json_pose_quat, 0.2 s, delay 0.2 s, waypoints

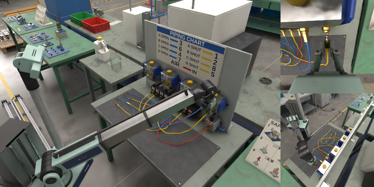R 834 582 229, 14 22 -96, 85 -53 0, 14. Base. Camera 750 -449 1125, -27 75 -61, 95 31 -4
{"arm": {"position": [0.834, 0.582, 0.229], "rotation": [0.065, -0.867, -0.480, -0.115], "gripper": 0.014}, "base": [0.000, 0.000, 0.000]}

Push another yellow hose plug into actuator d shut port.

{"arm": {"position": [0.843, 0.598, 0.229], "rotation": [0.065, -0.865, -0.483, -0.117], "gripper": 0.000}}
